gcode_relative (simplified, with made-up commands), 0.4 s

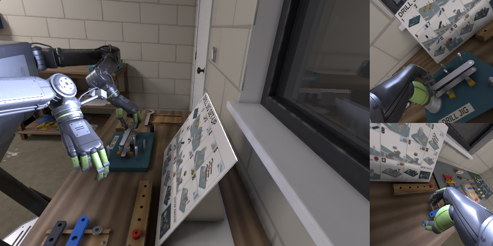R 439 -273 124, 0 0 -100, 71 -70 0, 47, tips 15 16 124, 24 78 125, 6 78 126, -10 40 66, -22 39 59. L 469 38 90, 2 1 -100, -100 5 -2, 10, tips 15 -34 124, 24 -60 125, 6 -60 125, -10 -43 56, -22 -42 51. Base. Camera 638 -717 478, 7 90 -43, 100 -5 6

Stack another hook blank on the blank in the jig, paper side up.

T2 G91 G1 X-1.3 Y-1.2 Z-4.5 A0.0 B0.0 C0.0 S0.0
